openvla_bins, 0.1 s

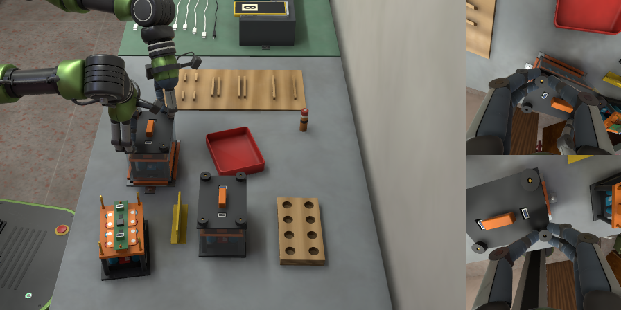R -227 -28 1320, 0 73 68, -16 67 -72, 10, tips 0 -14 145, 12 14 146, -12 13 146. L -150 -106 1404, 0 72 69, 31 66 -68, 10, tips 0 14 144, 12 -13 145, -12 -13 146. Base. Camera 1004, 0 -73 -69

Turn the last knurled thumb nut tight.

128 128 128 127 158 154 0 128 130 127 128 128 128 128 127 128 127 128 128 128 158 157 0 128 128 128 128 128 128 128 128 128 128 128 128
